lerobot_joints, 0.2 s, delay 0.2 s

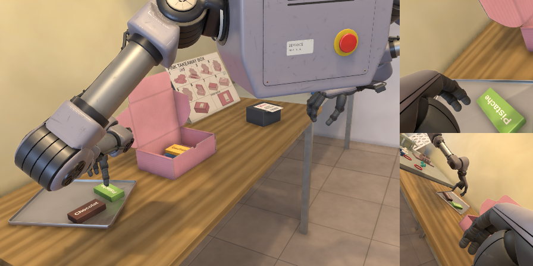R joints -32 81 135 116 -35 -70, 290 -240 982, 6 34 -94, 16 92 34, 34, tips 15 22 125, 23 71 126, 5 71 125, -13 72 122, -33 72 109. L joints -37 47 122 4 -56 63, 332 453 883, 0 0 -100, -90 -44 0, 73, tips 16 -2 125, 24 -91 126, 5 -91 125, -11 -40 66, -27 -38 59. Torso joints 518. Base. Camera -679 341 1387, 91 -18 -37, -22 -97 -6
{"right_j1.pos": -31.5, "right_j2.pos": 80.8, "right_j3.pos": 134.6, "right_j4.pos": 116.0, "right_j5.pos": -34.7, "right_j6.pos": -69.5, "right_grip.pos": 36, "right_thumb_x.pos": 15.3, "right_thumb_y.pos": 21.8, "right_thumb_z.pos": 124.5, "right_index_x.pos": 22.7, "right_index_y.pos": 71.4, "right_index_z.pos": 125.5, "right_middle_x.pos": 5.0, "right_middle_y.pos": 71.1, "right_middle_z.pos": 124.9, "right_ring_x.pos": -13.0, "right_ring_y.pos": 71.9, "right_ring_z.pos": 121.6, "right_little_x.pos": -33.3, "right_little_y.pos": 72.0, "right_little_z.pos": 109.1, "left_j1.pos": -36.7, "left_j2.pos": 47.5, "left_j3.pos": 121.9, "left_j4.pos": 3.8, "left_j5.pos": -56.0, "left_j6.pos": 63.3, "left_grip.pos": 76, "left_thumb_x.pos": 15.5, "left_thumb_y.pos": -2.3, "left_thumb_z.pos": 124.8, "left_index_x.pos": 24.5, "left_index_y.pos": -90.7, "left_index_z.pos": 125.6, "left_middle_x.pos": 5.0, "left_middle_y.pos": -90.6, "left_middle_z.pos": 125.1, "left_ring_x.pos": -11.3, "left_ring_y.pos": -40.1, "left_ring_z.pos": 65.8, "left_little_x.pos": -27.1, "left_little_y.pos": -37.7, "left_little_z.pos": 59.3, "t1.pos": 517.9, "forward.pos": 0.0, "left.pos": 0.0, "turn_left.pos": 0.0}

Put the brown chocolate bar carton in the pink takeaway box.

{"right_j1.pos": -32.2, "right_j2.pos": 82.9, "right_j3.pos": 134.4, "right_j4.pos": 118.3, "right_j5.pos": -33.3, "right_j6.pos": -71.3, "right_grip.pos": 36, "right_thumb_x.pos": 14.8, "right_thumb_y.pos": 21.2, "right_thumb_z.pos": 124.5, "right_index_x.pos": 22.4, "right_index_y.pos": 71.8, "right_index_z.pos": 125.7, "right_middle_x.pos": 5.0, "right_middle_y.pos": 71.2, "right_middle_z.pos": 125.0, "right_ring_x.pos": -13.0, "right_ring_y.pos": 72.1, "right_ring_z.pos": 121.7, "right_little_x.pos": -33.5, "right_little_y.pos": 72.5, "right_little_z.pos": 109.8, "left_j1.pos": -51.6, "left_j2.pos": 64.5, "left_j3.pos": 119.0, "left_j4.pos": -3.6, "left_j5.pos": -51.7, "left_j6.pos": 97.3, "left_grip.pos": 77, "left_thumb_x.pos": 15.5, "left_thumb_y.pos": -2.3, "left_thumb_z.pos": 124.8, "left_index_x.pos": 24.7, "left_index_y.pos": -90.9, "left_index_z.pos": 125.6, "left_middle_x.pos": 5.0, "left_middle_y.pos": -90.8, "left_middle_z.pos": 125.1, "left_ring_x.pos": -11.4, "left_ring_y.pos": -39.7, "left_ring_z.pos": 66.0, "left_little_x.pos": -27.2, "left_little_y.pos": -37.9, "left_little_z.pos": 59.1, "t1.pos": 517.7, "forward.pos": 0.0, "left.pos": 0.1, "turn_left.pos": 0.0}
